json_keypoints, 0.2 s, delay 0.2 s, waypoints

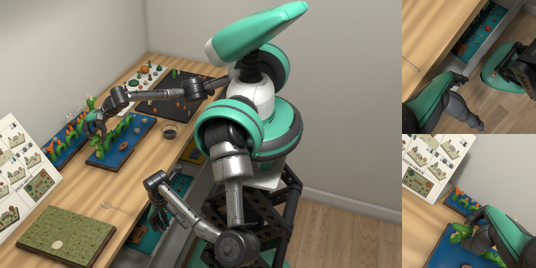R 571 101 119, 4 5 -100, 100 -1 4, 31, tips 14 22 125, 24 68 126, 6 68 126, -10 43 56, -22 42 51. L 181 268 -28, -61 10 -78, -74 26 61, 96, tips 15 12 123, 21 -106 124, 4 -106 125, -13 -107 122, -28 -104 102. Base. Camera -190 1032 1035, 27 -74 -62, -94 -35 1
{"right": {"points": [566.8, 95.2, 239.2, 545.9, 101.0, 118.5, 596.5, 100.5, 120.3], "thumb": [13.7, 22.4, 124.8], "index": [23.6, 68.3, 125.9], "middle": [5.8, 67.8, 125.5], "ring": [-10.1, 43.1, 55.9], "little": [-22.1, 42.1, 50.6]}, "left": {"points": [254.1, 256.5, 66.4, 137.5, 283.5, 7.8, 223.9, 252.8, -63.3], "thumb": [15.0, 12.0, 123.1], "index": [21.1, -105.7, 124.2], "middle": [4.0, -106.2, 125.3], "ring": [-12.6, -106.9, 121.5], "little": [-28.1, -104.4, 102.2]}, "base": [0.0, 0.0, 0.000]}

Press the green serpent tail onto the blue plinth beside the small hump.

{"right": {"points": [566.5, 90.9, 267.3, 543.5, 97.4, 146.5, 598.7, 97.1, 148.6], "thumb": [15.4, 21.6, 124.3], "index": [23.6, 72.2, 125.0], "middle": [5.8, 72.0, 125.1], "ring": [-9.9, 40.3, 64.6], "little": [-21.6, 40.1, 57.8]}, "left": {"points": [253.2, 256.3, 67.4, 137.1, 283.3, 7.7, 224.1, 252.7, -62.6]}, "base": [0.0, 0.2, 0.000]}
